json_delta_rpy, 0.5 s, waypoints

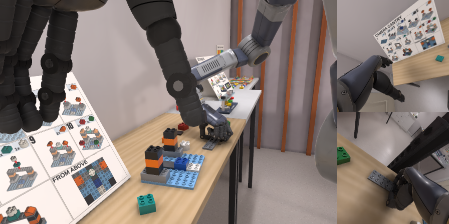R 274 -259 -5, 0 0 -100, -95 30 0, 16, tips 17 24 106, 17 67 107, 6 43 74, -10 40 66, -22 39 60. L 349 310 260, 0 0 -100, -100 0 0, 96, tips 15 12 123, 21 -106 124, 4 -106 125, -13 -107 122, -28 -104 102. Base. Camera 276 452 296, 21 -94 -26, -98 -20 -5

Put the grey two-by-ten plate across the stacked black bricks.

{"right": {"position": {"x": 2.0, "y": 1.7, "z": 32.7}, "rotation": {"roll": 0.0, "pitch": -0.1, "yaw": 0.0}, "grip": 0.01, "thumb": {"thumb_x": 0.0, "thumb_y": 6.0, "thumb_z": -2.0}, "index": {"index_x": 1.0, "index_y": -8.0, "index_z": -2.2}, "middle": {"middle_x": 0.0, "middle_y": 0.1, "middle_z": -5.3}, "ring": {"ring_x": 0.0, "ring_y": 0.1, "ring_z": -5.1}, "little": {"little_x": 1.2, "little_y": 1.2, "little_z": -3.4}}, "left": {"position": {"x": -0.1, "y": 0.3, "z": 0.0}, "rotation": {"roll": 0.0, "pitch": -0.1, "yaw": 0.0}}, "base": {"forward": 0.7, "left": 0.3, "turn_left": 0.1}}
